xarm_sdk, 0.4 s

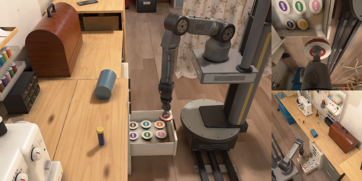R 376 216 485, -1 9 -100, -97 -23 -1, 0. Base. Camera 561 1288 1470, 0 -80 -60, -100 1 -1
arm.set_servo_cartesian([376.2, 216.1, 484.5, -179.5, 5.2, -76.6])
arm.set_gripper_position(0)
base.move(0.0, 0.0, 0.0)

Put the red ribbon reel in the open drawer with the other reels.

arm.set_servo_cartesian([376.4, 216.3, 444.8, -179.5, 5.2, -76.6])
base.move(0.0, 0.1, 0.0)
